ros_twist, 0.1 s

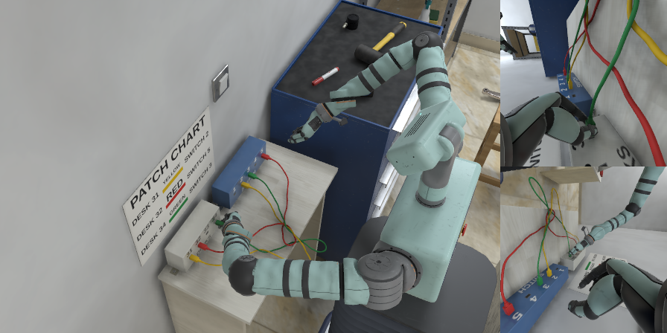R 486 -251 1032, 74 4 -68, -4 100 2, 16, tips 12 20 104, 13 59 105, 5 37 62. L 587 55 856, 73 -2 -69, 0 100 -3, 1, tips 18 -31 104, 13 -51 106, 6 -38 53. Camera 8 892 2310, 32 -57 -76, -88 -48 -1

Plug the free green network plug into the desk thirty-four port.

right_twist: {linear: {x: 0.000, y: 0.000, z: 0.000}, angular: {x: 0.00, y: 0.00, z: 0.00}}
right_gripper: {position: 0.016}
right_thumb: {thumb_x: 0.000, thumb_y: 0.000, thumb_z: 0.000}
right_index: {index_x: 0.000, index_y: 0.000, index_z: 0.000}
right_middle: {middle_x: 0.000, middle_y: 0.000, middle_z: 0.000}
left_twist: {linear: {x: 0.000, y: 0.000, z: 0.000}, angular: {x: 0.00, y: 0.00, z: 0.00}}
left_gripper: {position: 0.000}
left_thumb: {thumb_x: 0.000, thumb_y: 0.000, thumb_z: 0.000}
left_index: {index_x: 0.000, index_y: 0.000, index_z: 0.000}
left_middle: {middle_x: 0.000, middle_y: 0.000, middle_z: 0.000}
